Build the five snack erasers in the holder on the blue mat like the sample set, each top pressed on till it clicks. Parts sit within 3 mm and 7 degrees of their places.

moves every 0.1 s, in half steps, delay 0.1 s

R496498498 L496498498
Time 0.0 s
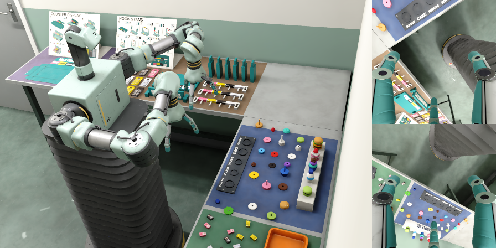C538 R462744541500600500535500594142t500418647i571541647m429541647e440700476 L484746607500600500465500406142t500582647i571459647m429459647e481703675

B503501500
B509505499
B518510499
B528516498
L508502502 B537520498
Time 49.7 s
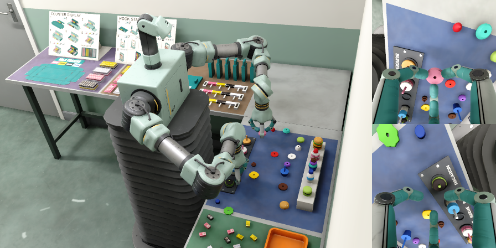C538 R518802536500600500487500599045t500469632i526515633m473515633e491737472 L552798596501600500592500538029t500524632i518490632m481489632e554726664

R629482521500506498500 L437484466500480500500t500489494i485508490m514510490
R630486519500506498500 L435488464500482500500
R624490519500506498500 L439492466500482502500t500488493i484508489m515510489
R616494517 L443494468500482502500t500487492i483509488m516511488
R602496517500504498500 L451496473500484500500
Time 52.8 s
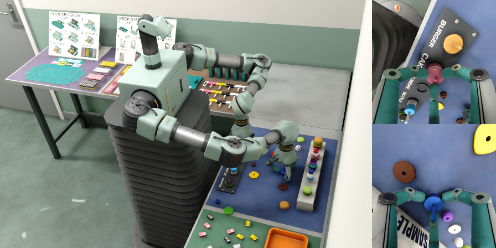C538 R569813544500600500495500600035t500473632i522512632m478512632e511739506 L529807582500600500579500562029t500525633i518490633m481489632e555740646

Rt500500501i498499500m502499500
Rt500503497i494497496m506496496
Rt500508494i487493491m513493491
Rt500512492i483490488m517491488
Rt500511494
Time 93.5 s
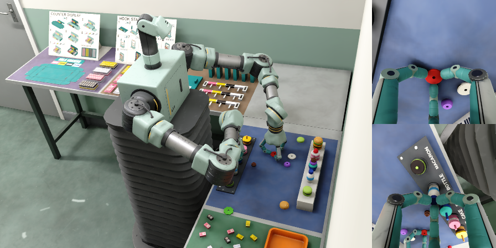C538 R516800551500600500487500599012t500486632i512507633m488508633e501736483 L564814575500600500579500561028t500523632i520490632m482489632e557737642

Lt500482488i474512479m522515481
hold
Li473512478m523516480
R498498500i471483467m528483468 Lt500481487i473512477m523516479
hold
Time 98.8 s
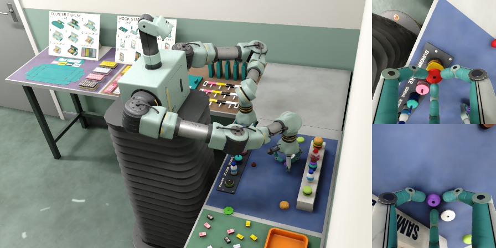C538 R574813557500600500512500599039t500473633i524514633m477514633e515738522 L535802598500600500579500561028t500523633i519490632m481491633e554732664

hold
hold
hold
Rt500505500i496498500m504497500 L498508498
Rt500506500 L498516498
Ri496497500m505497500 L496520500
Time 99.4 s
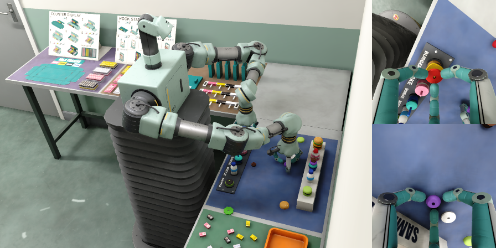C538 R574814557500600500512500599037t500474633i523513633m477513633e515739522 L536803598500600500579500561028t500523633i519490632m481491633e553732664

Rt500503500i496497500m505497500 L496512500
Rt500502500i496497500m505497500
Rt500503500i495498500m505497500 L498500498
Rt500499500i495498500m500500499
Rt500502498i496498497m504497497
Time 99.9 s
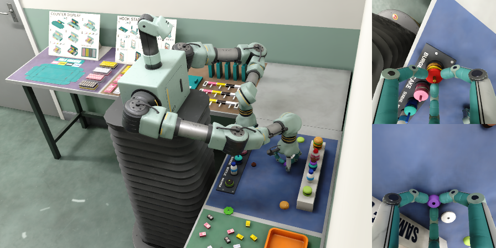C538 R574814557500600500512500599023t500480633i517509633m484509634e515739522 L535806598500600500579500561028t500523633i519490632m481491633e553734664

Rt500507495i490494493m511493492
Rt500510494i489493491m514493490
Rt500509495i489494492m513494491 L498498500
Lt500490493i488508492m513506491
R496490498 Lt500496498i496503498m505502498
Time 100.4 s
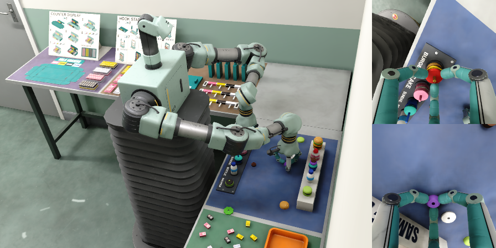C538 R574814557500600500512500599021t500480632i516509632m484509632e515739522 L535806598500600500579500561028t500523633i519490632m481491633e553734664

R496484498 Lt500501500i501500500m499500500
R496468496 Lt500503500i502499500m498499500
R490456496 Lt500504500i503498500m497498500
R476442489500498500500 L498490498t500506500i505496500m493496500
R460436483500496500500 L498480498t500504500m495496500
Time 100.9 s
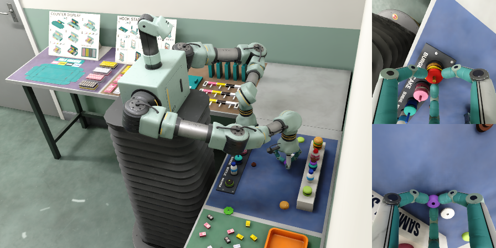C538 R574810557500600500512500599021t500480632i516509632m484509632e515737520 L535806598500600500579500561032t500525633i521489632m480490633e553734664

R439438474500494500500 L502462500e506472502
R421444470500492500500t500510494i488492490m514492490 L512452502e506462508
R407456470500490500500t500511493i486491489m516491489 L546458507
R399464475500488500500t500512492i484490487m517491487 L584476508
R394474487500486502500 L618490499
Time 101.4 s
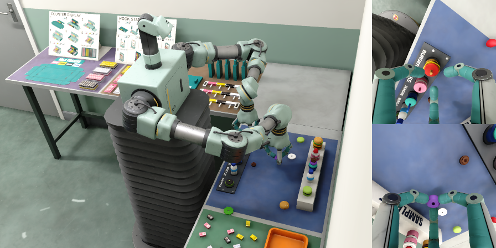C538 R561798552501600500508500600021t500480632i515509632m484508632e512730502 L538799598500600500579500561042t500530633i525486632m475486633e554729665

R394478499500486502500 L635496482
R396484515500484502500 L633496453
R399488527500486502500 L622500427
R409492542500486502500 L600502407
R419494548500486502500t500509495i489493492m513493492 L581508400
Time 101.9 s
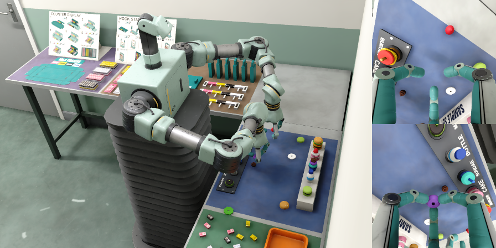C538 R538793553501600500497500600021t500480632i515509632m484508632e507729490 L566799592499600500579500561042t500530633i525486632m475486633e556725660

R433496552502488500500 L560514406
R447498551500490500500 L544520417
R461500545500492500500 L528528437
R471502537 L515530456
R481502524 L507526476
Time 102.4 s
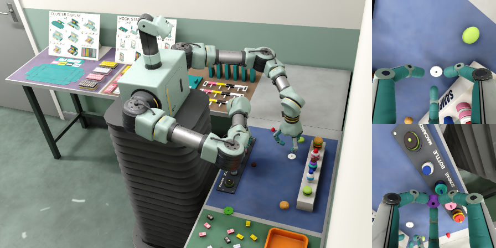C538 R524793563500600500488500599021t500480632i516509632m484508633e509731496 L580803573499600501579500561042t500530633i525486632m475486633e559728638

R488502514 L500518488
R494502506502498500500
R496500502 L498502500
L498498500
R498496498500500500500
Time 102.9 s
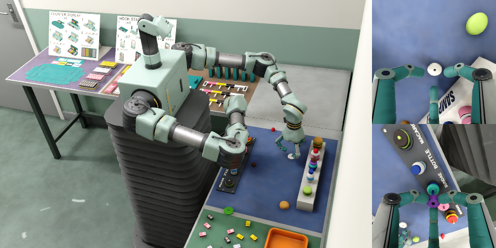C538 R522794567500600500486500599021t500480632i516509632m484508633e510732498 L582807570500600500579500561042t500530633i525486632m475486633e558731634

hold
R498498500 L498498500
R500508500 L498508500
R502518502 L496520500
R502526500 L496530500
R500526500i490492492 L496532500
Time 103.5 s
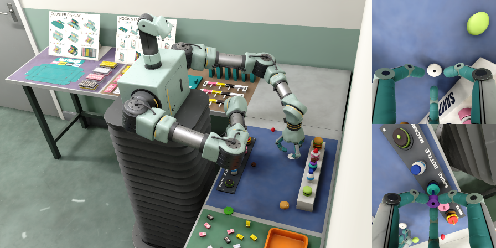C538 R522795567500600500486500599021t500480632i516509632m484508633e510733498 L582809570500600500579500561042t500530633i525486632m475486633e558732634

R498522500 L498526500
R498514500 L498516500
R498506500 L498506500
hold
hold
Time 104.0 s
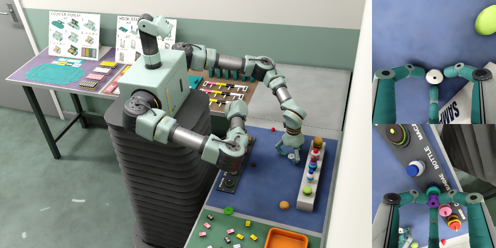C538 R523800567500600500486500599021t500480632i516508632m484508633e509736499 L582814570500600500579500561042t500530633i525486632m475486633e557735633

hold
hold
hold
hold
hold
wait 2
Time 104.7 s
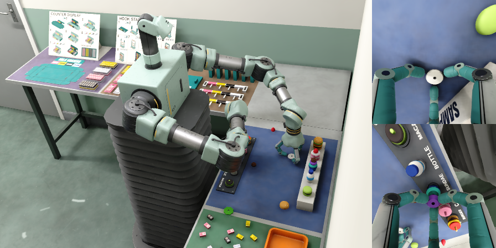C538 R523800567500600500486500599021t500480632i516508632m484508633e509736499 L582814570500600500579500561042t500530633i525486632m475486633e557735633

hold
hold
hold
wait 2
R498500498 Lt500498500m501500500
R498510498 Lt500494500i496502500m505502500
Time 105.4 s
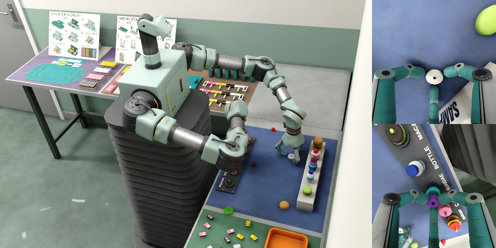C538 R523800567500600500486500599021t500480632i516508632m484508633e509736499 L582814570500600500579500561042t500529633i525486632m475486633e557735633

R498520498 Lt500494500
R496522500 Li496502500m504503500
R498514500 Lt500497500i496502500m504503500
R498506500 Lt500497500i496502500m504503500
Lt500502500i496502500m501500500
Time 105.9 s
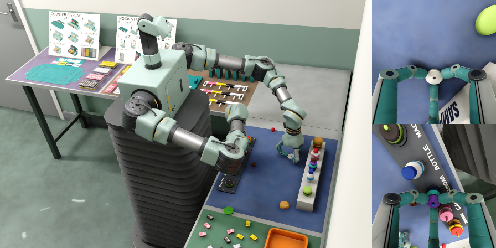C538 R523804567500600500486500599021t500480632i516508632m484508633e508739499 L582814570500600500579500561029t500523633i520489632m481489633e557735633

Lt500501499i499500500m501501499
Rt500510493i488492490m513492490 Lt500497498i495503497m506503497
Rt500509494i489493492m511493492
Rt500510494i488492491m513492491 Li495503497m506503497
Rt500509494i489493492m511493492 Lt500495498m506504497
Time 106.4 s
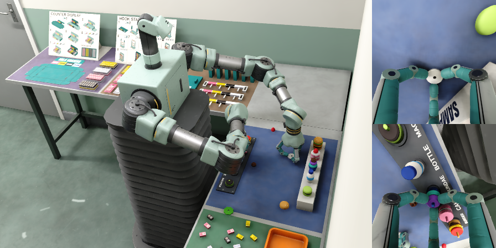C538 R523804567500600500486500599021t500480632i516508632m484508632e508739499 L582814570500600500579500561028t500523633i518490632m482489633e557735633

Rt500507496i491494494m510494494 Li494504496m507504496
Rt500503498i497498498m503498498 L498494500t500494497i493504495m508505495
Rt500499500i501500500m499500500 L496488500
Rt500498500i502501500m498501500 L496476500t500493496i491505494m509506494
Rt500496500i503502500m497502500 L494464500
R498492500t500496500i503502500m496502500 L486450502t500492496i490506494m511506493
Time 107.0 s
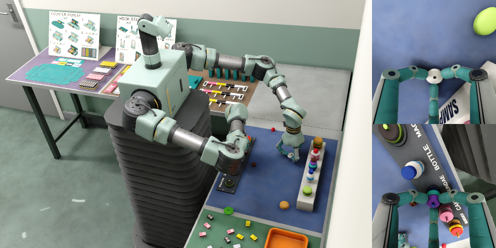C538 R523804567500600500486500599025t500478632i518509632m483509633e508739499 L582812570500600500579500561028t500523633i518490632m482489633e558734633

R496482498t500491500i510506500m490506500 L472442505
R494464492500498500500t500493500i508506500m492505500 L454442511t500491495i489506493m512507492
R491452480500496500500 L440448514t500490494i488507492m513508491
R485450452500490500500m498502500 L426458516
R478456421500482500500 L420466518t500489494i487508491m514509491
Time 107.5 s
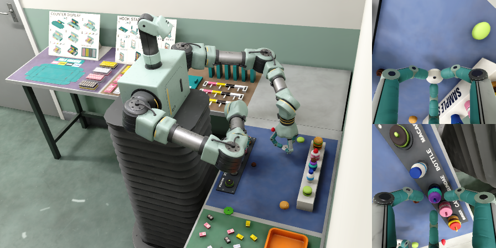C538 R522798565500600500485500599045t500469632i527515632m474515633e509736497 L574801572500600500579500561028t500523633i518489632m482489633e559728638

R471472389500476500500 L418474518i486508491m515509490
R463488373500472500500 L416480518t500488493i485508490m516509489
R462500365500470500500 L414484518e500496518
R462504363498468500500 L413488520t500487492i484509489m517510488
R462506363498468500500 L413492520
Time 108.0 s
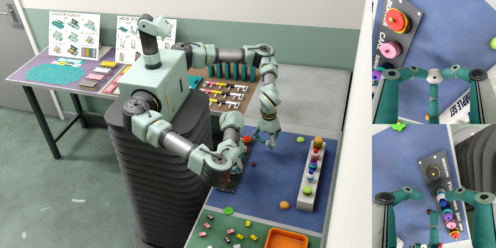C538 R516794540500600501466500594046t500469632i527516632m473515633e497728476 L555796576500600500579500561028t500523633i518489632m482489633e559726645

R462510365498470500500 L415494520t500486491i483510487m518511486
R463516373500472500500 L419496520
R467522383500474500500 L424496518
R471528399500476500500 L434498516
R478532417498480500500 L442500514
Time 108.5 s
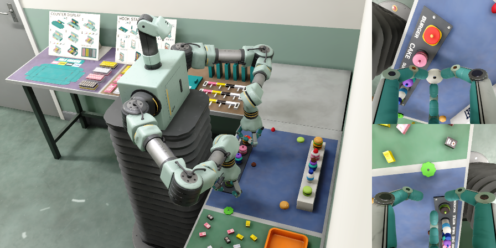C538 R508798511501600501446500584046t500469632i527516632m473515633e473723455 L537796580500600500579500561028t500523633i518489632m482489633e558728646

R483538444498486502500 L454502513
R491538466498492500500e478508491 L464502511
R494532486 L478502507
R498520496 L486502504
R498508502500500500500
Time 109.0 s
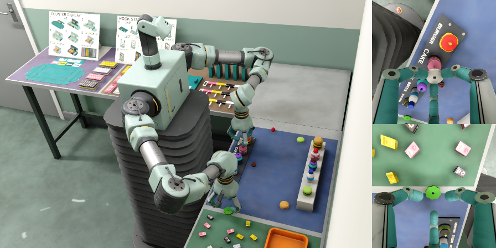C538 R505806501500600500439500579046t500469632i527516632m473515633e462724450 L529796582500600500579500561028t500523633i518489632m482489633e558730645

L496500502
R498498502
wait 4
R500498504 L500498504
hold
hold
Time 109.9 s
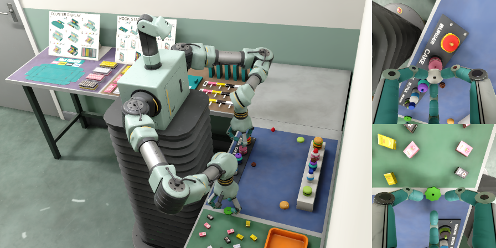C538 R505807501500600500439500579046t500469632i527516632m473515633e462725450 L529797582500600500579500561028t500523633i518489632m482489633e558731645

hold
hold
R500508502 L500508500
R502520502 L502520502
R502530502 L502528502
R500530502 L500530502
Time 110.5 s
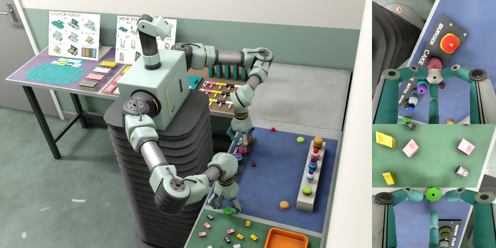C538 R506809501500600500439500579046t500469632i527516632m473515633e463726451 L529798582500600500579500561028t500523633i518489632m482489633e558732645

R498524502 L498522502
R498516502 L498516500
hold
hold
hold
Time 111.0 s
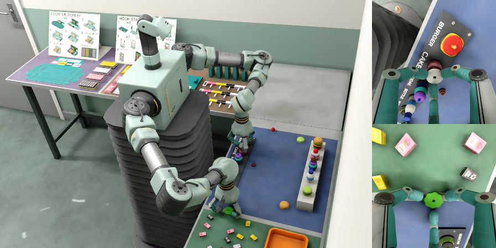C538 R506814501500600500439500579046t500469632i527516632m473515633e463730451 L529803582500600501579500561028t500523633i518489632m482489633e557735646

Rt500503500i497498500m504498500 L498504502i483509488m518511487
Rt500504500i496498500m504497500 L498510502
Ri496498500m504497500 L498512502
Rt500506500i496498500m504497500 L500508502
Ri496498500m505498500
Ri496498500m505498500 L498500502
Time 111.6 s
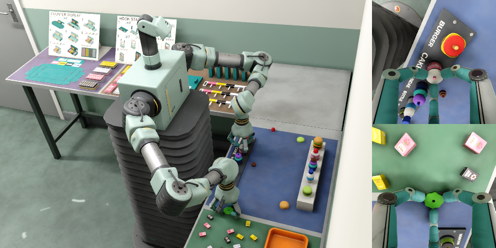C538 R506814501500600500439500579036t500474632i523513632m478512633e463730451 L529805582500600500579500561028t500523633i518489632m482489633e556736646

Rt500500499i496498498m504498498
Rt500506496i489494493m510494493
Rt500511493i483491488m516490487
Rt500513493i482490488m517489487
hold
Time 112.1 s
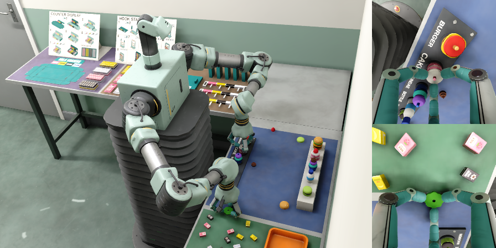C538 R506814501500600500439500579033t500475632i522512632m480512633e463730451 L529806582500600500579500561028t500523633i518489632m482489633e556737646

R500496502 Lt500489493i487507491m514509490
R500490502t500513492 Lt500496498i495503498m505503497
R500480502 Lt500501500i501500500m499500500
R500460508 Lt500502500i502499500m498499500
R504444518500504500500 Lt500504500i503498500m497498500
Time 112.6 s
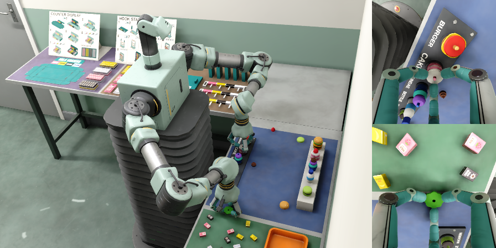C538 R506813501500600500439500579033t500475633i522512632m480512633e463729451 L529806582500600500579500561028t500523633i518489633m482489633e556737646

R513432546500508500500 L498492502t500507500i506496500m493496500
R520432577500514500500 L500486504t500506500i507496500m493496500
R531438607500518500500e597488551 L504474514
R537450625500524500500e614498571 L509468528
R540460639500526500500e624504589 L519466551
